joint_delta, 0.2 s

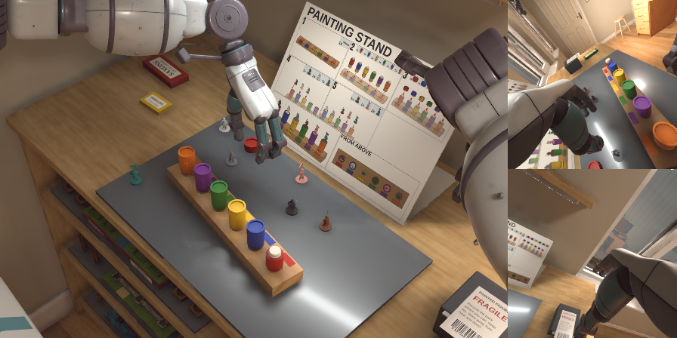R joints 106 55 -91 115 54 -74 72, 705 -207 400, 12 1 -99, 99 -10 12, 119, tips 21 -14 152, 30 130 154, 6 130 155. L joints 74 50 -79 76 113 -66 -74, 696 289 99, -2 1 -100, -2 100 1, 56, tips 21 -19 153, 34 -96 155, 9 -96 155. Torso joints 560. Camera 55 -473 997, 46 55 -70, 76 -64 0

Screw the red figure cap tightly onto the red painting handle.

R498499499498500501500500t500500500i500500500m500500500 L481529497503468626644500t500500500i500500500m500500500
